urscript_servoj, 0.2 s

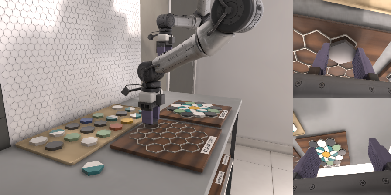R joints 14 57 -64 137 35 -88 71, 230 -230 266, 0 0 -100, 0 -100 0, 94. L joints -40 7 -11 105 -3 -65 14, 96 201 50, 0 0 -100, 0 -100 0, 47. Torso joints 678. Base. Camera -243 872 309, 46 -86 -23, -88 -47 0
servoj([0.2462, 0.9888, -1.1179, 2.3845, 0.6109, -1.5316, 1.2446]) # right
rq_move(0) # right
servoj([-0.6974, 0.1156, -0.1998, 1.8333, -0.0438, -1.1283, 0.2430]) # left
rq_move(128) # left
set_torso([0.678])
set_base([0.000, 0.000, 0.0000])

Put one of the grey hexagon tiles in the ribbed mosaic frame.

servoj([-0.6872, 0.1123, -0.2011, 1.7984, -0.0455, -1.1038, 0.2441]) # left
rq_move(155) # left
